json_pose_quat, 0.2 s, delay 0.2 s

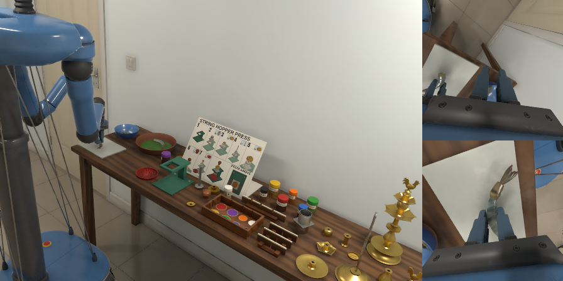R 424 56 51, -1 0 -100, -97 23 1, 21. L 492 242 191, 32 2 -95, 88 36 31, 20. Base. Camera -865 -1332 965, 80 42 -43, 50 -86 9
{"right": {"position": [0.424, 0.056, 0.051], "rotation": [0.001, 0.621, -0.784, -0.003], "gripper": 0.021}, "left": {"position": [0.492, 0.242, 0.191], "rotation": [0.130, 0.557, 0.814, 0.099], "gripper": 0.020}, "base": [0.000, 0.000, 0.000]}

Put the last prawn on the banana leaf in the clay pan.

{"right": {"position": [0.482, -0.003, 0.083], "rotation": [-0.001, 0.615, -0.789, -0.004], "gripper": 0.020}}
